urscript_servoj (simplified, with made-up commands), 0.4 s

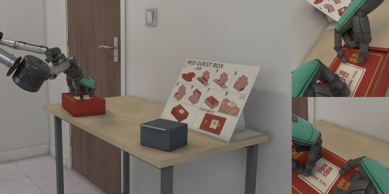R joints 61 13 -73 85 37 -51 60, 521 153 830, -10 41 -91, 95 32 4, 8, tips 18 47 122, 21 93 125, 7 45 63, -10 43 56, -21 41 51. L joints 52 70 -62 109 67 -40 11, 509 241 832, 4 -7 -100, -88 48 -7, 0, tips 15 -40 123, 25 -49 125, 6 -49 124, -10 -41 60, -22 -40 55. Torso joints 240. Base. Camera 223 -1541 1146, 33 93 -18, 94 -33 1
right: servoj([1.0704, 0.2320, -1.2710, 1.4831, 0.6527, -0.8822, 1.0483])
right: rq_move(235)
right: set_thumb([0.018, 0.047, 0.122])
right: set_index([0.021, 0.093, 0.125])
right: set_middle([0.007, 0.045, 0.063])
right: set_ring([-0.010, 0.043, 0.056])
right: set_little([-0.021, 0.041, 0.051])
left: servoj([0.9093, 1.2302, -1.0756, 1.9074, 1.1645, -0.6985, 0.1977])
left: rq_move(255)
left: set_thumb([0.015, -0.040, 0.123])
left: set_index([0.025, -0.049, 0.125])
left: set_middle([0.006, -0.049, 0.124])
left: set_ring([-0.010, -0.041, 0.060])
left: set_little([-0.022, -0.040, 0.055])
set_torso([0.240])
set_base([0.000, 0.000, 0.0000])

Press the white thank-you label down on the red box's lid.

right: servoj([1.0647, 0.2237, -1.2776, 1.4673, 0.6481, -0.8768, 1.0482])
right: rq_move(225)
right: set_thumb([0.017, 0.043, 0.123])
right: set_index([0.021, 0.094, 0.125])
left: servoj([0.9140, 1.1827, -1.0778, 1.9004, 1.1181, -0.7215, 0.2394])
left: set_thumb([0.019, -0.069, 0.109])
left: set_index([0.020, -0.035, 0.118])
left: set_middle([0.005, -0.037, 0.117])
left: set_ring([-0.010, -0.041, 0.059])
left: set_little([-0.022, -0.040, 0.054])
